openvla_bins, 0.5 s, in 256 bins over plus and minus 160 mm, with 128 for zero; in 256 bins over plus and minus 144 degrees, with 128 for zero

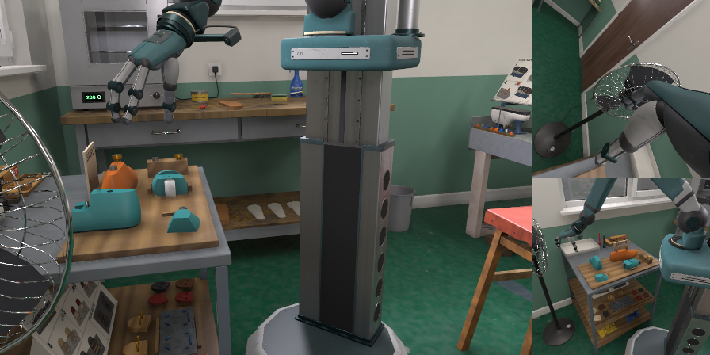R -189 -100 679, -17 96 21, -45 11 -88, 90, tips 15 -5 125, 23 98 127, 6 102 126. Base. Camera 369, -1 -96 -28

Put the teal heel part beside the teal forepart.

60 131 192 131 114 151 255 128 128 128 128 129 128 128 128 128 128 128 128
